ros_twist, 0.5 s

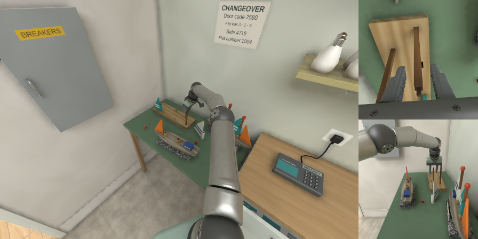R 776 -194 974, 26 16 -95, -52 86 0, 36. Head -19 41. Camera 12 123 1608, 71 -24 -66, -32 -95 0

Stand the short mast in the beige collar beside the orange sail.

twist: {linear: {x: 0.000, y: 0.000, z: -0.014}, angular: {x: 0.00, y: 0.00, z: 0.00}}
gripper: {position: 0.036}
head: {pan: 0.00, tilt: 0.00}
